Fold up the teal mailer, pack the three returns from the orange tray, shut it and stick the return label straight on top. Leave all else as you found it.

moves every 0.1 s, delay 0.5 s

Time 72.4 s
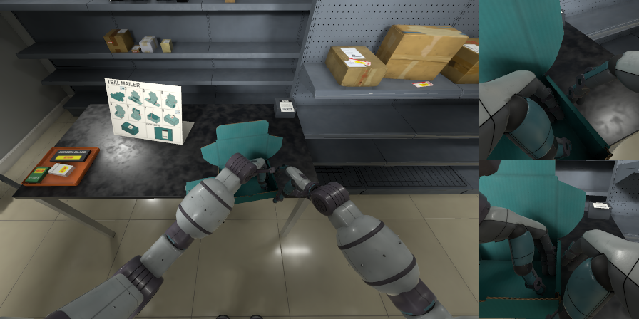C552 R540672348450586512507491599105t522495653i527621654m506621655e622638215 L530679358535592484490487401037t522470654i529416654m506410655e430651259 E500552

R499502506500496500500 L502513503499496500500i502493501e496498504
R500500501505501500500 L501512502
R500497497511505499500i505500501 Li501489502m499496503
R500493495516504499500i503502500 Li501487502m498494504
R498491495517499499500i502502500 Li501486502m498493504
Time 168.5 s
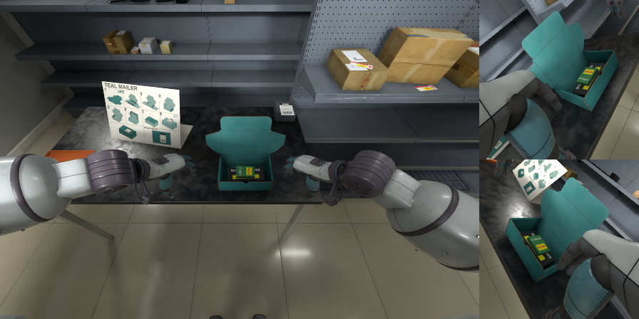C552 R552641332496600506447493585080t521508654i530608655m506608655e654603233 L450640332503600506447506415080t521492654i530391655m506392654e335562253 E500552

hold
hold
hold
R498498505501493500500t500501500m500498500 L504498505501508500500t500499500m500502500
R495496511502485500500t500503500i500497500m500497500 L506497511501515500500t500497500i500504500m500504500
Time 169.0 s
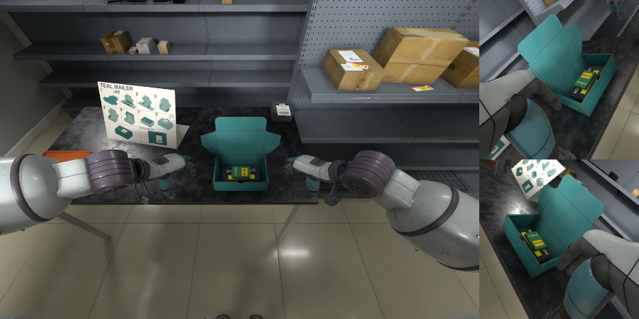C552 R552641332496600506447493585080t521508654i530608655m506608655e654603233 L450640332503600506447506415080t521492654i530391655m506392654e335562252 E500552

R493494515502481500500m500497500 L507496515502518500500
R493496515501481500500 L508496515502519500500t500501500i500499500m500501500
R494495515502481500500t501507500i500497500m500497500 L509495514502519500500t500492500i500504500m500503500
R494494514502482501500t500499500i500500499m500499500 L508495514502519500500t500500499i500501500m500501500
R494494513502482501500t500503500i500498500m500498500 L508496514502518500500t500497500i500502500m500502500
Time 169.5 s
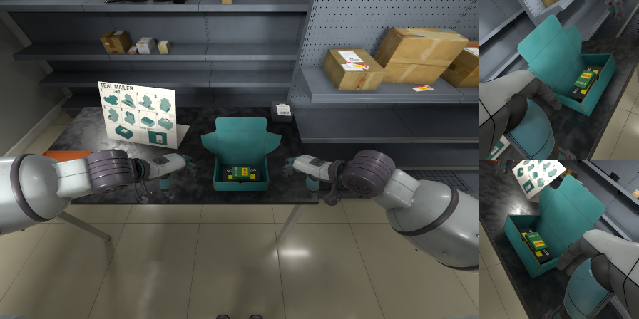C552 R551640333496600507442493581079t521508654i530608655m506607655e655601236 L451639334504600506441507419079t521492653i530392655m506393654e336562254 E500552

R494495514502482501500t500498500i500501500m500501500 L508496514502518500500t500502500m500499500
R494496514502481500500 L508496514502519500500
R494495515502481500500 L508496514501519500500e509498521
R494495514502482500500 L508495514501519500500e510499522
R494495514502482500500 L508495514502519500500e511502522
